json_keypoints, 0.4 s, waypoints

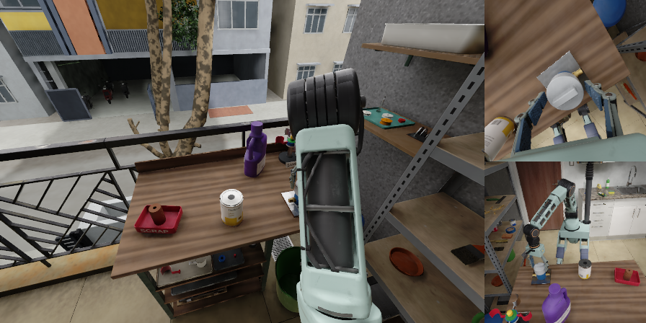R 545 -159 109, 0 0 -100, -20 -98 0, 91. Base. Camera 7 130 642, 80 -5 -60, -6 -100 0
{"arm": {"points": [545.1, -158.9, 229.0, 556.0, -105.0, 108.8, 534.2, -213.6, 109.2]}, "base": [0.0, 0.0, 0.000]}

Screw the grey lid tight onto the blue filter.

{"arm": {"points": [545.9, -158.7, 229.4, 518.2, -111.2, 109.2, 574.1, -206.8, 109.6]}, "base": [-0.1, -0.1, 0.000]}
